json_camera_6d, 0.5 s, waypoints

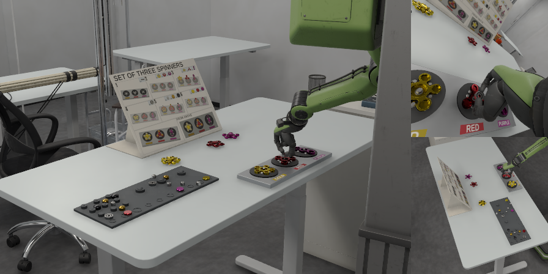R 257 59 1814, 13 92 37, -39 -30 87, 8, tips 18 30 107, 18 62 108, 6 45 64, -10 42 57. Camera 668, 0 -95 -32
{"arm": {"position": [0.257, 0.059, 1.814], "rotation": [-0.913, 0.254, -0.318, -0.386, -0.296, 0.874], "gripper": 0.008, "thumb": [0.018, 0.030, 0.107], "index": [0.018, 0.062, 0.108], "middle": [0.006, 0.045, 0.064], "ring": [-0.010, 0.042, 0.057]}}

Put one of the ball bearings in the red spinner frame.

{"arm": {"position": [0.256, 0.066, 1.816], "rotation": [-0.914, 0.250, -0.320, -0.387, -0.296, 0.873], "gripper": 0.000, "thumb": [0.018, 0.033, 0.105], "index": [0.019, 0.057, 0.106], "middle": [0.006, 0.045, 0.064], "ring": [-0.010, 0.042, 0.057]}}
